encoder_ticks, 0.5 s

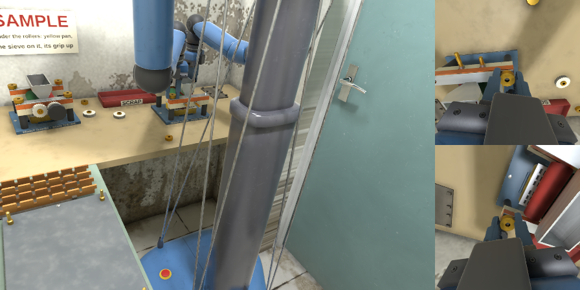R joints -14 9 94 0 -102 162, 476 -117 116, 0 0 -100, -53 84 0, 27. L joints -35 -4 108 0 -104 -162, 352 28 116, 0 0 -100, 28 96 0, 26. Torso joints 797. Base. Camera -634 500 572, 70 -50 -51, -52 -85 12
1888,2145,3113,2048,883,3888,27,1654,2007,3274,2048,860,210,26,797,0,0,2048

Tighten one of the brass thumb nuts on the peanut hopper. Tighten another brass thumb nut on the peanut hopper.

1889,2145,3114,2049,884,3955,42,1654,2007,3274,2047,861,145,37,797,0,0,2048
